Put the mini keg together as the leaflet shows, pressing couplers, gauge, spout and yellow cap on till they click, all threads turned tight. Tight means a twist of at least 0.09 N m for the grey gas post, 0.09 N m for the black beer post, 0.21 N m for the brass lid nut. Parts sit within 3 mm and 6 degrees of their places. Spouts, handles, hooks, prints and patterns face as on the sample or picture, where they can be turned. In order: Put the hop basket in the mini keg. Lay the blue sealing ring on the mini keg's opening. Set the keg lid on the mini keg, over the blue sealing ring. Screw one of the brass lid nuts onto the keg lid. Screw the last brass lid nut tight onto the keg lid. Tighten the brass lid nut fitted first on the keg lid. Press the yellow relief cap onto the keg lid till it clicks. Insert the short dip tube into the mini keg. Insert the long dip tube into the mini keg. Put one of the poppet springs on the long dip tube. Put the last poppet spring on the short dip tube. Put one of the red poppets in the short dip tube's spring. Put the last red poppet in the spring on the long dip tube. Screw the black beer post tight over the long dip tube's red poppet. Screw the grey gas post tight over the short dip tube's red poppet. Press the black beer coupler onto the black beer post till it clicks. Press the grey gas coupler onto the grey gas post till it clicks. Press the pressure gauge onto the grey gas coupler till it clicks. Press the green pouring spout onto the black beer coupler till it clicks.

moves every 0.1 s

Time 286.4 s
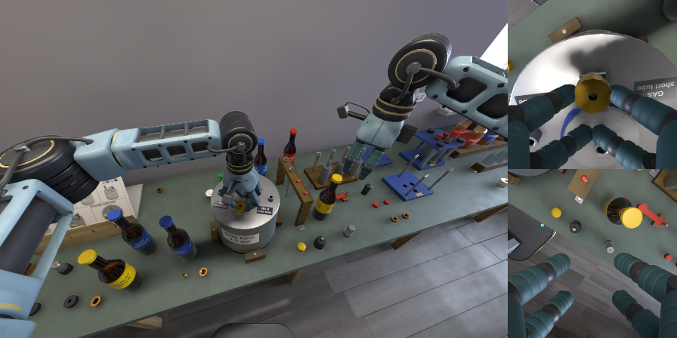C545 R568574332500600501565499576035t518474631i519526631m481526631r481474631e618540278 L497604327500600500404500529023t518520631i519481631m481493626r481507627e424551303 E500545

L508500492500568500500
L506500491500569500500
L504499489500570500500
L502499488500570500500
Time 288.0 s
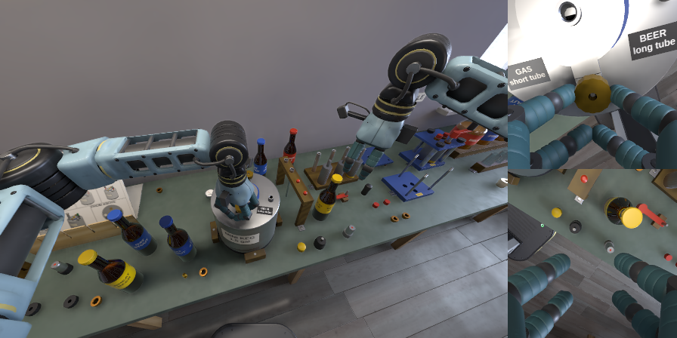C545 R568574332500600501565499576035t518474631i519526631m481526631r481474631e618540278 L493604319501600500587500451023t519520631i519481631m481493626r481507627e418553301 E500545

L492500506500570500500
L494500508500570500500
L496499508500570500500
L498499509501569500500e502498501
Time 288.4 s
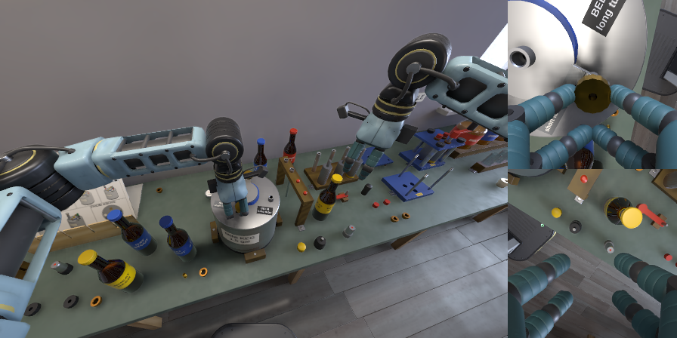C545 R568574332500600500565499576035t518474631i519526631m481526631r481474631e618540278 L491604321500600500523499403023t519519631i519481631m481493626r481507627e417554300 E500545

L500499509501569500500e504498502
L502500509501570500500e506498503
L504500508500570500500e507500503
L506499507500570500500e509499504
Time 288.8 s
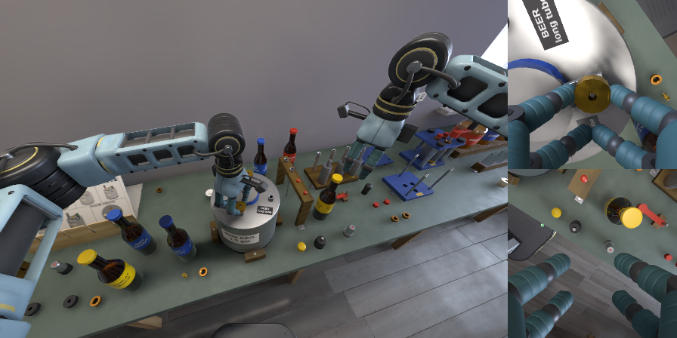C545 R568574332500600500565499576035t518474631i519526631m481526631r481474631e618540278 L491604325500600500454500411023t519519631i519481631m481493626r481507627e419553301 E500545

L506499505500558500500
L504499503500536500500
hold
hold
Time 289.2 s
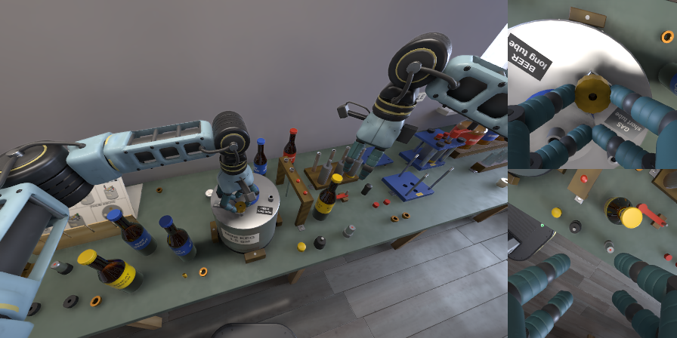C545 R568574332500600501565499576035t518474631i519526631m481526631r481474631e618540278 L493604327500600499411500455023t519519631i519481631m481493626r481507627e421553302 E500545

L499500499
hold
Lt500492497i500513495m500502499r500498499
Lt500497499i500505499m500501500r500499500
Lt500501500i500499500m500499500r500501500
Lt500503500i500497500m500497500r500503500
Lt500505500i500495500m500495500r500505500
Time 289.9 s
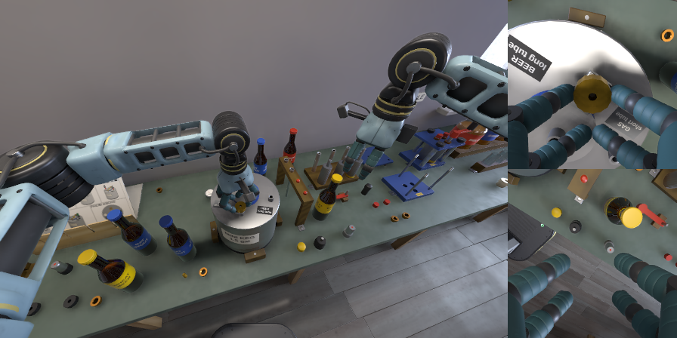C545 R568574332500600500565499576035t518474631i519526631m481526631r481474631e618540278 L493604327500600499411500455028t519522631i519478631m481491627r481508627e421553302 E500545

Lt500506500i500494500m500488503r500512503
Lt500503500i500497500m500487503r500514503
Lm500488503r500512503
Lm500492502r500508502
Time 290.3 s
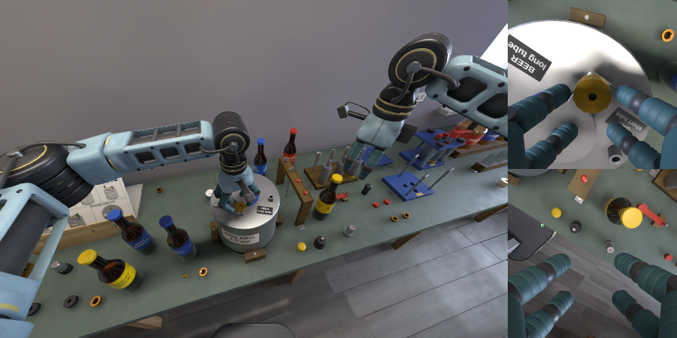C545 R568574332500600500565499576035t518474631i519526631m481526631r481474631e618540278 L493604327500600499411500455036t519526631i519474631m481478630r481522630e421553302 E500545

L499499499501498500500
L499499499501495500500
L498499498500489500500
L497499497500480500500r500501500
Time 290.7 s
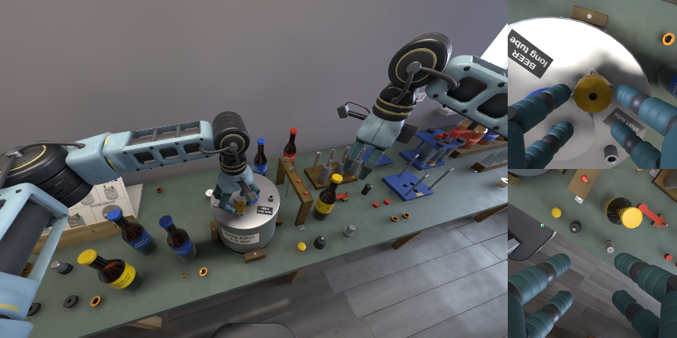C545 R568574332500600500565499576035t518474631i519526631m481526631r481474631e618540278 L493604326500600500415500448036t519526631i519474631m481475631r481525631e421553302 E500545

L495500495500463500500m500499500
L493500492500446500500
L493500490500434500500
L494499489500429500500
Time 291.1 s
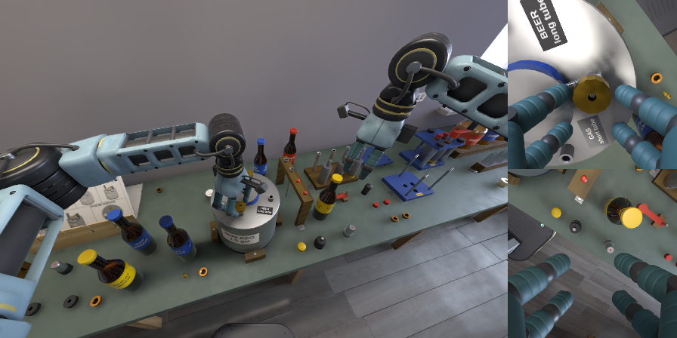C545 R568574332500600500565499576035t518474631i519526631m481526631r481474631e618540278 L491604324500600500461500408036t519526631i519474631m481475631r481525631e419553301 E500545

L497499488500427500500
L500499487500427500500
L502500488500427500500
L504500489500427500500e501498501
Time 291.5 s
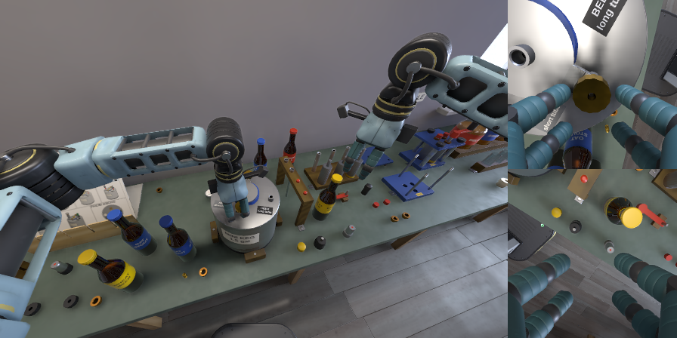C545 R568574332500600500565499576035t518474631i519526631m481526631r481474631e618540278 L491604320500600500545500410036t519526631i519474631m481475631r481525631e417553301 E500545

L506500490500427500500e505496501
L508499492500427500500
L509499494500427500500
L510499496500427500500
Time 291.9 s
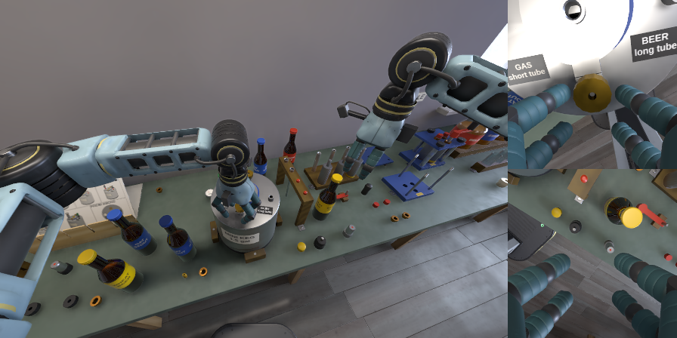C545 R568574332500600500565499576035t518474631i519526631m481526631r481474631e618540278 L494603318500600500597500475036t519526631i519474631m481475631r481525631e419552301 E500545

L511500498500427500500
L511500501500427500500
L510500503501427500500
L508500505501427500500
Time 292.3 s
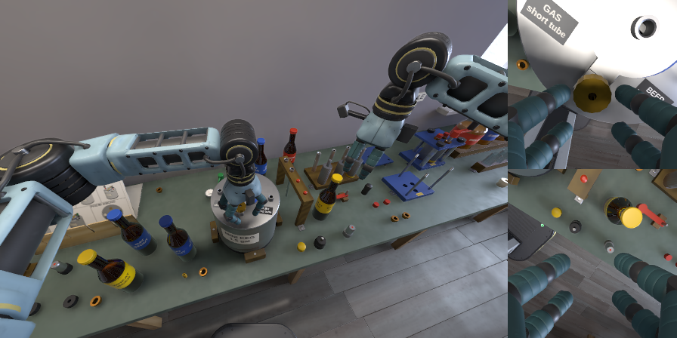C545 R568574332500600500565499576035t518474631i519526631m481526631r481474631e618540278 L498604319500600500582500558036t519526631i519474631m481475631r481525631e423552303 E500545

L507499507500427500500
L505499509500427500500
L503499510500427500500
L500500510501427500500
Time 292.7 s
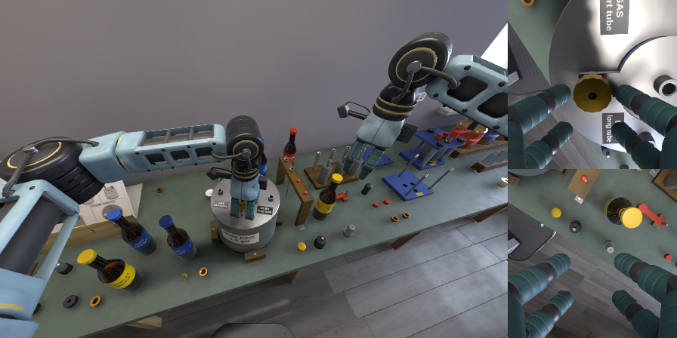C545 R568574332500600501565499576035t518474631i519526631m481526631r481474631e618540278 L500603322500600500520501598036t519526631i519474631m481475631r481525631e425552304 E500545

L498500510501427500500e501495500
L496500509500427500500e500497500
L494499508500427500500e497497499
L491499507500427500500
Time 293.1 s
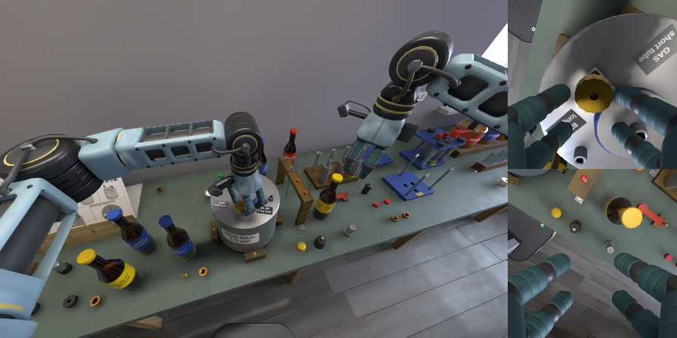C545 R568574332500600501565499576035t518474631i519526631m481526631r481474631e617540278 L499603325500600500431500572036t519526631i519474631m481475631r481525631e425551303 E500545

L489499506500427500500
L489500504500431500500
L492500501500449500500
L495500500500471500500
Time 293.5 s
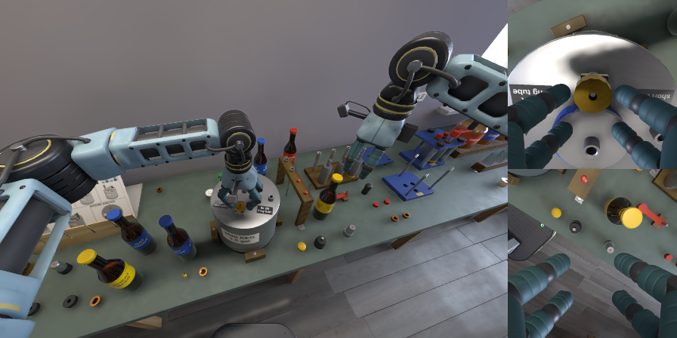C545 R568574332500600500565499576035t518474631i519526631m481526631r481474631e618540278 L496603327500600500400500508036t519526631i519474631m481475631r481525631e423551303 E500545

L497499499500488500500
hold
hold
hold
Lt500495500i500506500m500505500r500495500
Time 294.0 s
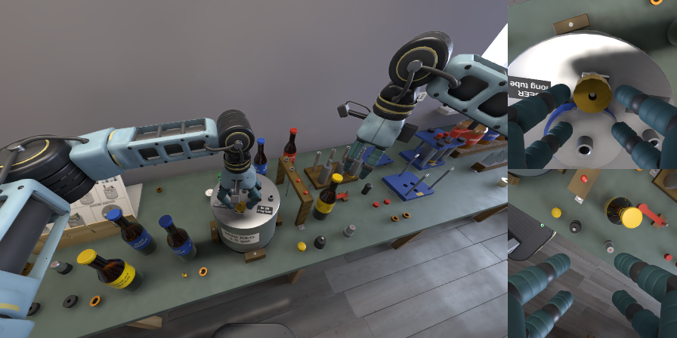C545 R568574332500600500565499576035t518474631i519526631m481526631r481474631e618540278 L495603327500600500400500501036t519526631i519474631m481475631r481525631e423551303 E500545

Lt500489500i500512500m500511500r500489500
Lt500494500i500506500m500506500r500495500
Lt500498499i500506498m500504499r500496499
Lt500494497i500512495m500507497r500492497
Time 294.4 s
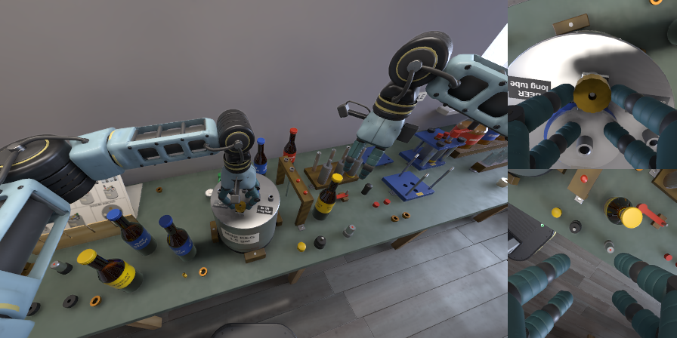C545 R568574332500600501565499576035t518474631i519526631m481526631r481474631e618540278 L495603327500600500400500502027t519521631i519479632m481482631r481518631e423550303 E500545

Lt500491496i500517493m500512495r500488495
Li500516494m500510496
L499499499501503500500t500489497i500517494m500508497r500492497
L500499499501509500500
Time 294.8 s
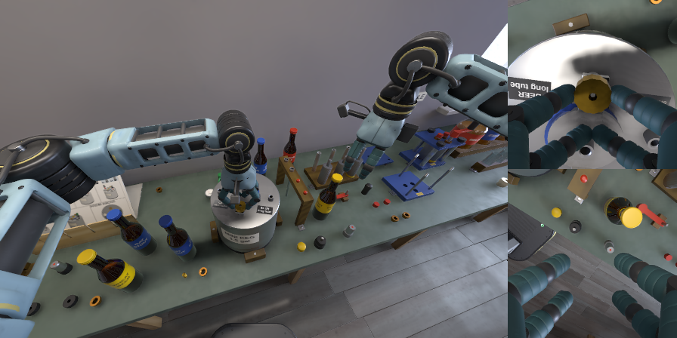C545 R568574332500600500565499576035t518474631i519526631m481526631r481474631e618540278 L495603327500600500400500504025t519520630i519480631m481493626r481507626e423551303 E500545

L503499498500527500500
L506499497500547500500i500518494
L508500495500561500500
L508500493500567500500
